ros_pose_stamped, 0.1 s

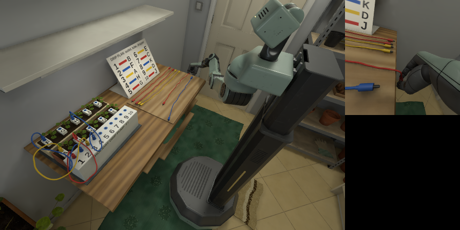R 504 -609 772, 17 30 -94, 93 -36 5, 0, tips 20 42 148, 21 70 150, 8 53 86, -14 48 76. Base. Camera 88 675 1613, 27 -64 -72, -88 -47 9
pose: {position: {x: 0.5040, y: -0.6085, z: 0.7724}, orientation: {x: -0.809, y: -0.562, z: -0.156, w: 0.075}}
gripper: {position: 0.0003}
thumb: {thumb_x: 0.0195, thumb_y: 0.0420, thumb_z: 0.1483}
index: {index_x: 0.0214, index_y: 0.0702, index_z: 0.1500}
middle: {middle_x: 0.0084, middle_y: 0.0526, middle_z: 0.0856}
ring: {ring_x: -0.0138, ring_y: 0.0485, ring_z: 0.0760}
base: {forward: 0.0000, left: 0.0000, turn_left: 0.000}

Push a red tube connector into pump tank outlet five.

gripper: {position: 0.0000}
thumb: {thumb_x: 0.0204, thumb_y: 0.0491, thumb_z: 0.1462}
index: {index_x: 0.0225, index_y: 0.0633, index_z: 0.1478}
middle: {middle_x: 0.0084, middle_y: 0.0526, middle_z: 0.0815}
ring: {ring_x: -0.0138, ring_y: 0.0485, ring_z: 0.0738}
base: {forward: -0.0001, left: 0.0000, turn_left: 0.000}
